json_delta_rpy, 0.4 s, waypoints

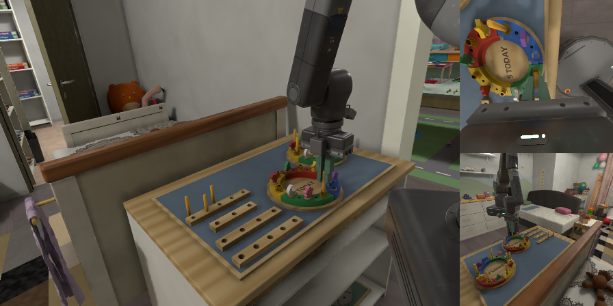R 380 225 91, 0 0 -100, -52 -86 0, 8. Base. Camera -276 232 439, 87 32 -39, 31 -95 -9

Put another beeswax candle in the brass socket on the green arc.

{"arm": {"position": {"x": -0.1, "y": -0.1, "z": -9.8}, "grip": 0.00}}
